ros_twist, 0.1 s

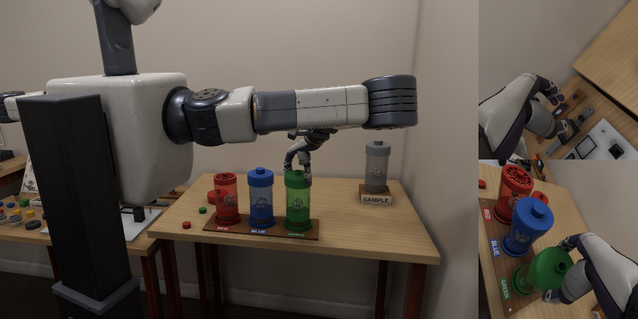R 469 -271 1009, 0 -1 -100, 54 84 0, 81, tips 13 0 124, 24 96 125, 6 96 125, -11 43 56, -22 42 51. L 465 390 1093, 1 0 -100, -100 0 -1, 32, tips 15 -24 124, 24 -70 125, 6 -70 125, -10 -40 66, -22 -39 60. Base. Camera -494 -608 1391, 83 48 -30, 48 -87 -5

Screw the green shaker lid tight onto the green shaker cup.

right_twist: {linear: {x: -0.001, y: 0.004, z: 0.000}, angular: {x: -0.02, y: -0.01, z: -1.23}}
right_gripper: {position: 0.066}
right_thumb: {thumb_x: 0.000, thumb_y: 0.000, thumb_z: 0.000}
right_index: {index_x: 0.000, index_y: 0.000, index_z: 0.000}
right_middle: {middle_x: 0.000, middle_y: 0.000, middle_z: 0.000}
right_ring: {ring_x: 0.000, ring_y: 0.000, ring_z: 0.000}
right_little: {little_x: 0.000, little_y: 0.000, little_z: 0.000}
left_twist: {linear: {x: 0.000, y: 0.000, z: 0.000}, angular: {x: 0.00, y: 0.00, z: 0.00}}
left_gripper: {position: 0.031}
left_thumb: {thumb_x: 0.000, thumb_y: 0.000, thumb_z: 0.000}
left_index: {index_x: 0.000, index_y: 0.000, index_z: 0.000}
left_middle: {middle_x: 0.000, middle_y: 0.000, middle_z: 0.000}
left_ring: {ring_x: 0.000, ring_y: 0.000, ring_z: 0.000}
left_little: {little_x: 0.000, little_y: 0.000, little_z: 0.000}
cmd_vel: {linear: {x: 0.000, y: 0.000}, angular: {z: 0.00}}
